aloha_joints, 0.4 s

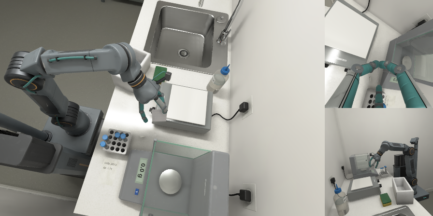R joints 80 2 79 -42 75 88, 70 -501 211, -21 -62 -76, -98 14 15, 47, tips 0 -6 147, 4 4 146, -71 41 147. Torso joints 269. Camera -179 -496 809, 39 0 -92, 17 -98 8
[1.388, 0.031, 1.377, -0.732, 1.314, 1.530, 0.33, 0.000, -0.006, 0.147, 0.004, 0.004, 0.146, -0.071, 0.041, 0.147, 0.269]

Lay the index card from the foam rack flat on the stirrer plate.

[1.218, 0.310, 1.120, -0.952, 1.301, 1.489, 0.23, 0.000, -0.001, 0.144, -0.002, -0.004, 0.141, -0.070, 0.041, 0.147, 0.269]
